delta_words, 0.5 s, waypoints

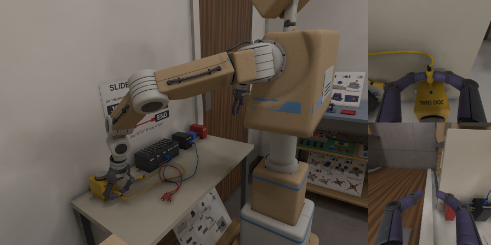R 288 387 1286, -16 98 13, -62 0 -79, 26, tips 0 -21 146, 0 21 146. L -280 519 713, -18 97 14, -63 0 -78, 8, tips 0 13 130, 0 -11 130. Base. Camera 550, -2 32 95, 100 6 0

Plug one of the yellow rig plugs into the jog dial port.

R right 0t500500500i500500500 L left 13 up 2 away 11 tipaway 0 close 8t500493496i500509495 B500500500
